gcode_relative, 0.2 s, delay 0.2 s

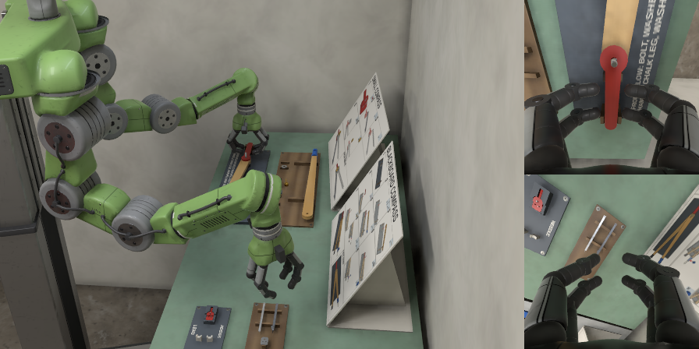R 466 -365 123, 12 7 -99, 94 31 14, 29, tips 18 -23 147, 18 22 147, -18 22 147, -18 -23 147. L 512 429 22, -1 1 -100, -96 27 1, 30, tips 19 23 130, 18 -23 130, -18 -23 130, -18 23 130. Base. Camera 292 -1435 1035, 12 85 -51, 99 -16 -4

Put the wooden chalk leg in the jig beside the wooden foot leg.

T1 G91 G1 X0.0 Y0.0 Z0.0 A0.0 B0.0 C0.0 S28.8
T2 G91 G1 X4.9 Y-7.0 Z21.4 A0.0 B0.0 C0.0 S29.1
